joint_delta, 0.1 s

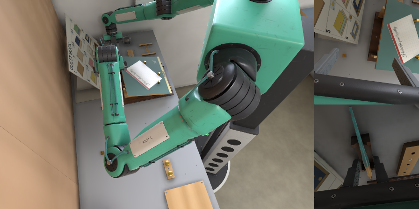R joints 47 21 -42 28 69 -82 53, 649 -329 21, -22 38 -90, -87 -49 1, 28. L joints 38 23 -55 112 45 -86 5, 515 2 257, 21 -37 -91, -87 -50 1, 110. Torso joints 854. Base. Camera 178 578 1019, 10 -52 -85, -97 -26 4

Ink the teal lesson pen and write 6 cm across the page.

R499501501503501501500500 B500500500
